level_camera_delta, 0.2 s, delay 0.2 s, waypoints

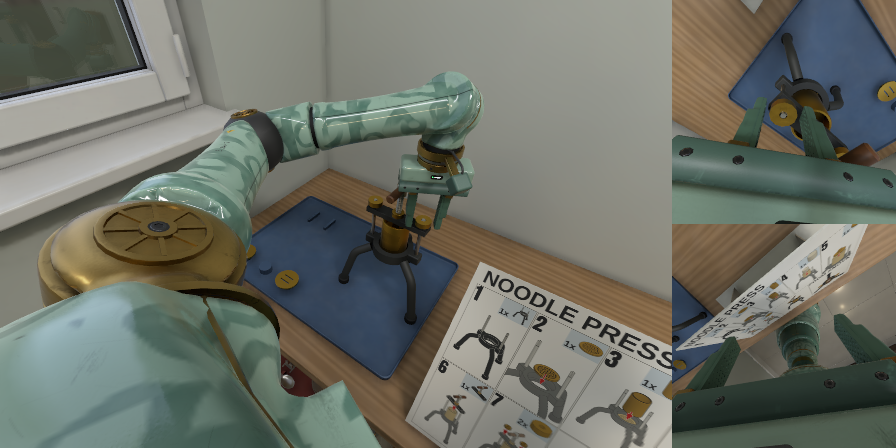R 358 229 122, 0 100 0, 50 0 -87, 110. L 161 366 445, 0 100 0, -99 0 14, 40. Base. Camera 1456, 0 64 76, 100 0 0

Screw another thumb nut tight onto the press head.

R500500500 L500500500500501500462 B500501500
